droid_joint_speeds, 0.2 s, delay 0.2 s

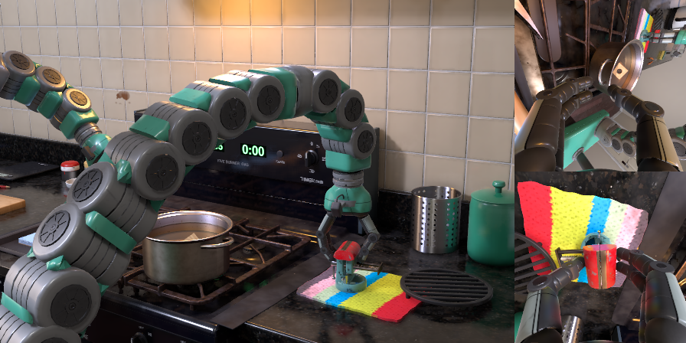R joints 5 15 2 12 -3 30 -118, 715 -303 89, 0 0 -100, -35 94 0, 42, tips 0 -29 145, 12 30 146, -12 30 147. L joints 3 3 22 24 1 24 89, 526 165 184, 12 -69 -71, 13 -70 71, 21, tips 0 19 146, 12 -19 146, -12 -19 146. Camera -330 -1031 582, 71 66 -24, 68 -74 -2

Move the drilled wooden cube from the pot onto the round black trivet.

[0.00, 0.00, 0.00, 0.00, 0.00, 0.00, 0.00, 0.54, 0.000, 0.000, 0.000, 0.000, 0.000, 0.000, 0.000, 0.000, 0.000, 0.00, 0.00, 0.00, 0.00, 0.00, 0.00, 0.00, 0.83, 0.000, 0.000, 0.000, 0.000, 0.000, 0.000, 0.000, 0.000, 0.000]
